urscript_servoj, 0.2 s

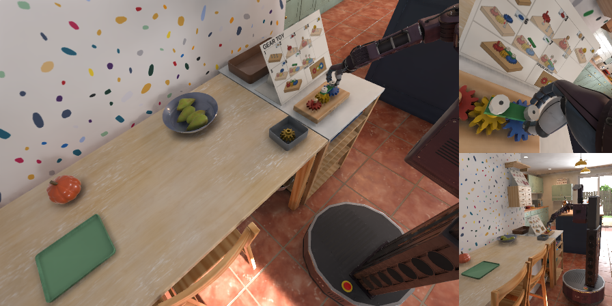R joints 97 44 -124 96 49 -52 89, 574 -221 96, -1 0 -100, 96 -27 -1, 31, tips 13 17 104, 20 61 105, 5 62 105, -8 35 54, -18 33 49. Torso joints 620. Base. Camera 54 601 809, 54 -24 -81, -54 -83 -11
servoj([1.6889, 0.7705, -2.1613, 1.6714, 0.8611, -0.9151, 1.5599])
rq_move(156)
set_thumb([0.013, 0.017, 0.104])
set_index([0.020, 0.061, 0.105])
set_middle([0.005, 0.062, 0.105])
set_ring([-0.008, 0.035, 0.054])
set_little([-0.018, 0.033, 0.049])
set_torso([0.620])
set_base([0.000, 0.000, 0.0000])

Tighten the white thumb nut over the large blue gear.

servoj([1.7120, 0.8446, -2.2113, 1.6104, 1.0559, -0.5392, 0.9529])
set_thumb([0.013, 0.017, 0.105])
set_middle([0.005, 0.061, 0.105])
set_ring([-0.008, 0.034, 0.056])
set_little([-0.017, 0.032, 0.050])
set_torso([0.622])
set_base([0.000, 0.000, -0.0003])
